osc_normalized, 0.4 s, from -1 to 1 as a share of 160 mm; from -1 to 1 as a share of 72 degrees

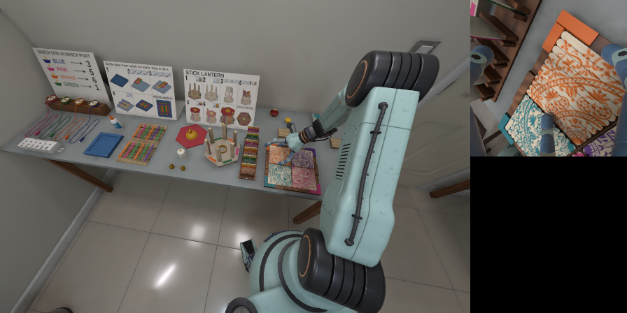R 445 -137 49, 23 54 -81, -32 -75 -58, 124, tips 0 -73 146, 64 34 147, -57 31 148. Base. Camera 40 193 725, 53 -13 -84, -24 -97 0

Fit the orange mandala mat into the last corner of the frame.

[-0.002, 0.001, 0.025, 0.000, 0.000, 0.000, -0.85, 0.000, 0.000, 0.000, -0.022, -0.012, 0.008, -0.005, 0.014, -0.008, 0.000, 0.000, 0.000]
